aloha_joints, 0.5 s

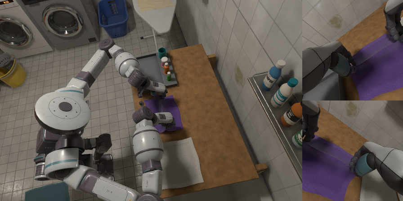R joints 144 38 -92 128 -117 90 -88, 678 -19 66, 1 -1 -100, 100 -3 1, 0, tips 23 52 151, 30 70 154, 6 68 152. L joints 125 60 -71 132 62 -89 67, 681 185 66, -1 1 -100, -100 4 1, 0, tips 23 -49 152, 30 -69 155, 6 -68 153. Torso joints 156. Base. Camera 634 -537 1268, -1 51 -86, 98 -18 -12
[2.187, 1.043, -1.231, 2.304, 1.077, -1.550, 1.162, 0.00, 0.023, -0.049, 0.152, 0.030, -0.069, 0.155, 0.006, -0.068, 0.153, 2.518, 0.662, -1.610, 2.237, -2.046, 1.569, -1.536, 0.00, 0.023, 0.052, 0.151, 0.030, 0.070, 0.154, 0.006, 0.068, 0.152, 0.156, 0.000, 0.000, 0.000]

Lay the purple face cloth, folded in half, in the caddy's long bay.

[2.196, 1.043, -1.236, 2.305, 1.084, -1.550, 1.163, 0.00, 0.024, -0.067, 0.145, 0.029, -0.053, 0.149, 0.006, -0.063, 0.152, 2.524, 0.661, -1.612, 2.236, -2.041, 1.567, -1.537, 0.00, 0.024, 0.069, 0.144, 0.029, 0.055, 0.148, 0.006, 0.065, 0.151, 0.156, 0.000, 0.000, 0.000]
